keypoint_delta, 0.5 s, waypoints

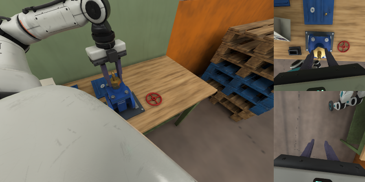R 650 198 -219, 0 100 0, -44 0 90, 45. L -104 294 322, 0 100 0, 79 0 62, 46. Base. Head 40 49. Camera 1325, 0 75 66, 100 0 0

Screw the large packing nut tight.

R500500500 L500500501504500435495500564
